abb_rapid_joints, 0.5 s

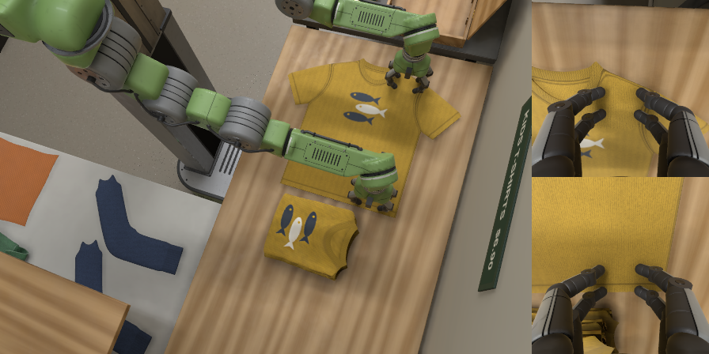R joints -1 30 30 22 30 -98 31, 629 -189 823, 0 0 -100, 100 0 0, 42, tips 18 -29 146, 18 29 147, -18 29 147, -18 -29 146. L joints -2 46 -14 58 145 109 -33, 629 174 823, 0 -1 -100, 100 0 0, 42, tips 18 29 147, 18 -29 147, -18 -29 147, -18 29 147. Torso joints 768. Base. Camera 657 -511 2052, -25 23 -94, 93 33 -17
T_ROB_R: MoveAbsJ [-0.9,30.4,29.6,21.9,30.0,-98.1,30.6], vmax, fine, tool0;
T_ROB_R: g_MoveTo 41.7;
T_ROB_R: Set_thumb [18.4,-28.8,146.3];
T_ROB_R: Set_index [18.4,28.8,146.9];
T_ROB_R: Set_middle [-18.4,28.8,146.9];
T_ROB_R: Set_ring [-18.4,-28.9,146.5];
T_ROB_L: MoveAbsJ [-2.3,46.1,-14.5,58.3,145.2,109.2,-32.8], vmax, fine, tool0;
T_ROB_L: g_MoveTo 42.3;
T_ROB_L: Set_thumb [18.4,29.2,146.7];
T_ROB_L: Set_index [18.4,-29.1,146.5];
T_ROB_L: Set_middle [-18.4,-29.1,146.5];
T_ROB_L: Set_ring [-18.4,29.1,146.5];
Set_torso [767.6];
Set_base [0.0,0.0,0.0];

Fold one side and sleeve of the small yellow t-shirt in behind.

T_ROB_R: MoveAbsJ [-0.8,30.5,29.0,21.9,29.7,-97.4,30.2], vmax, fine, tool0;
T_ROB_R: g_MoveTo 42.0;
T_ROB_R: Set_index [18.4,29.2,146.9];
T_ROB_R: Set_middle [-18.4,29.2,146.9];
T_ROB_R: Set_ring [-18.4,-29.2,146.7];
T_ROB_L: MoveAbsJ [-2.3,46.2,-14.6,57.7,145.7,108.1,-32.2], vmax, fine, tool0;
T_ROB_L: Set_thumb [18.4,28.7,146.8];
T_ROB_L: Set_index [18.4,-29.5,146.8];
T_ROB_L: Set_middle [-18.4,-29.5,146.8];
T_ROB_L: Set_ring [-18.4,29.5,146.8];
Set_base [0.1,-0.1,0.0];
